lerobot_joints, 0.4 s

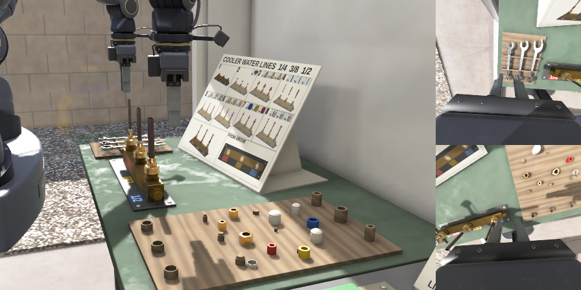R joints -24 36 6 103 -26 54 60, 411 -28 961, 0 0 -100, -21 -98 0, 28. L joints 27 24 -10 89 -14 56 -29, 409 492 950, 0 0 -100, 0 -100 0, 24. Torso joints 530. Base. Camera 195 -843 1131, 34 91 -26, 94 -35 1
{"right_j1.pos": -24.4, "right_j2.pos": 35.8, "right_j3.pos": 6.5, "right_j4.pos": 103.3, "right_j5.pos": -25.9, "right_j6.pos": 54.4, "right_j7.pos": 59.6, "right_grip.pos": 25, "left_j1.pos": 27.0, "left_j2.pos": 23.9, "left_j3.pos": -10.4, "left_j4.pos": 89.4, "left_j5.pos": -14.4, "left_j6.pos": 56.0, "left_j7.pos": -29.2, "left_grip.pos": 22, "t1.pos": 530.1, "forward.pos": 0.0, "left.pos": 0.0, "turn_left.pos": 0.0}

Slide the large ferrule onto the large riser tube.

{"right_j1.pos": -14.3, "right_j2.pos": 33.9, "right_j3.pos": -0.1, "right_j4.pos": 108.9, "right_j5.pos": -27.5, "right_j6.pos": 45.6, "right_j7.pos": 57.0, "right_grip.pos": 25, "left_j1.pos": 27.0, "left_j2.pos": 23.9, "left_j3.pos": -10.4, "left_j4.pos": 89.4, "left_j5.pos": -14.4, "left_j6.pos": 56.0, "left_j7.pos": -29.2, "left_grip.pos": 22, "t1.pos": 530.0, "forward.pos": 0.0, "left.pos": -0.1, "turn_left.pos": 0.0}
